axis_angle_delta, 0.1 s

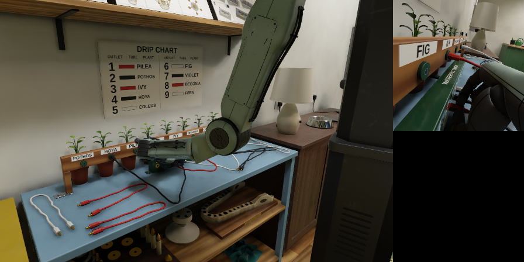R 582 -201 801, 37 -39 -84, -30 -91 29, 0, tips 22 42 128, 25 68 131, 8 55 76, -14 52 67. Base. Camera -109 573 1263, 56 -78 -28, -81 -59 1

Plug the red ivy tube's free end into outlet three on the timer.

position: 0.0 0.1 -0.1; rotation: 0.27 0.55 0.79 0.2; gripper: 0.0; thumb: 0.0 -0.1 0.0; index: 0.0 0.1 0.0; middle: 0.0 0.0 0.0; ring: 0.0 -0.1 0.1
base: 0.0 0.0 0.0
